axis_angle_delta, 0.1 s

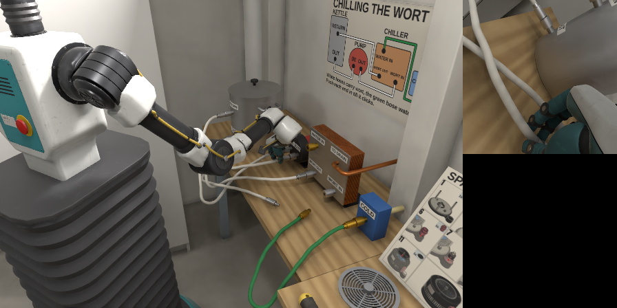R 597 -315 58, 31 -13 -94, 52 85 5, 5, tips 21 36 125, 28 55 126, 6 56 127, -10 40 62, -21 39 55. Base. Camera -411 -723 726, 73 45 -51, 50 -87 -5

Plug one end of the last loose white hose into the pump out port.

position: -0.6 0.3 -0.1; rotation: -0.75 -0.59 -0.31 0.5; gripper: 0.0; thumb: -0.1 3.6 -1.9; index: -1.0 -2.1 -1.0; middle: -0.2 -2.2 -1.3; ring: 0.0 0.0 -0.3; little: 0.0 0.0 -0.1
base: 0.0 0.0 0.0
